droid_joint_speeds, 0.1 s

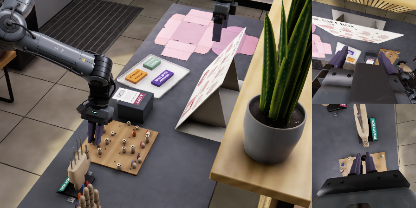R joints -2 67 -31 103 -68 -50 15, 284 -499 130, 1 -35 -94, -100 -1 -1, 15. L joints 44 -20 -25 66 10 -114 22, 575 -54 377, 0 0 -100, 0 -100 0, 94. Torso joints 630. Base. Camera 821 -1441 1163, -25 73 -63, 94 35 3

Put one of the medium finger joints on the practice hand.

[-0.20, 0.47, 0.16, 0.23, 0.05, 0.36, 0.11, 1.00, 0.00, 0.00, 0.00, 0.01, 0.00, -0.01, 0.00, 0.00, -0.001, 0.000, 0.000, 0.00]
